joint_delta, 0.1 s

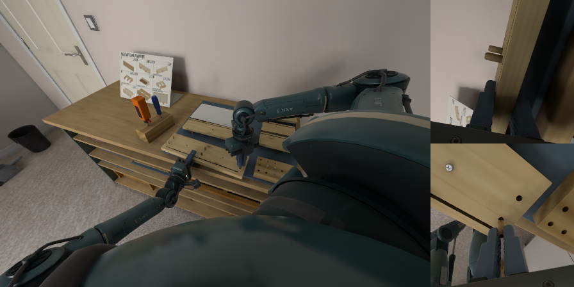R joints 83 84 -104 125 -94 79 55, 285 -344 90, -17 5 -98, -25 -97 -1, 6. L joints 52 -5 -107 56 -91 -32 66, 472 -244 44, 49 -87 0, 0 0 -100, 18. Torso joints 468. Base. Head -40 46. Camera 91 -51 547, 53 -45 -72, -64 -77 0

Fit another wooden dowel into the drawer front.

R491497496497493490501494 L500500501500503504497482 B500500500
